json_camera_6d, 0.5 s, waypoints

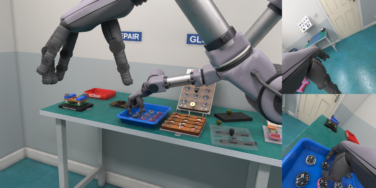R -29 98 1199, -4 97 25, -80 -18 57, 21, tips 15 21 124, 23 71 126, 5 43 74, -11 40 66, -27 38 59. L -81 -28 389, -4 97 25, 100 5 -6, 96, tips 15 12 123, 26 -105 124, 5 -106 125, -16 -106 122, -40 -102 103. Base. Camera 421, 4 -97 -25
{"right": {"position": [-0.029, 0.098, 1.199], "rotation": [-0.596, 0.179, -0.783, -0.802, -0.178, 0.570], "gripper": 0.021, "thumb": [0.015, 0.021, 0.124], "index": [0.023, 0.071, 0.126], "middle": [0.005, 0.043, 0.074], "ring": [-0.011, 0.040, 0.066], "little": [-0.027, 0.038, 0.059]}, "left": {"position": [-0.081, -0.028, 0.389], "rotation": [0.067, -0.249, 0.966, 0.997, 0.052, -0.056], "gripper": 0.096, "thumb": [0.015, 0.012, 0.123], "index": [0.026, -0.105, 0.124], "middle": [0.005, -0.106, 0.125], "ring": [-0.016, -0.106, 0.122], "little": [-0.040, -0.102, 0.103]}, "base": [0.000, 0.000, 0.000]}

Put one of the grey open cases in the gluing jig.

{"right": {"position": [-0.029, 0.103, 1.201], "rotation": [-0.597, 0.178, -0.783, -0.802, -0.179, 0.570], "gripper": 0.009, "thumb": [0.015, 0.029, 0.124], "index": [0.022, 0.062, 0.126], "middle": [0.005, 0.043, 0.075], "ring": [-0.011, 0.040, 0.066], "little": [-0.027, 0.038, 0.059]}, "left": {"position": [-0.081, -0.029, 0.389], "rotation": [0.067, -0.250, 0.966, 0.997, 0.052, -0.056], "gripper": 0.096, "thumb": [0.015, 0.012, 0.123], "index": [0.026, -0.105, 0.124], "middle": [0.005, -0.106, 0.125], "ring": [-0.016, -0.106, 0.122], "little": [-0.040, -0.102, 0.103]}, "base": [0.000, 0.000, 0.000]}
